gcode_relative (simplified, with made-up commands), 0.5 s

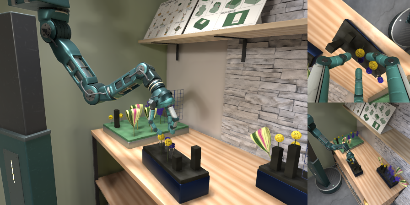R 120 -560 221, 3 -21 -98, 39 90 -18, 41, tips 0 -29 152, 24 14 152, -26 15 152. Base. Camera -569 -897 489, 85 49 -21, 50 -86 1

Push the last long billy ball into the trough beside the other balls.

G91 G1 X55.2 Y83.3 Z53.0 A-2.2 B0.5 C8.7 S43.4
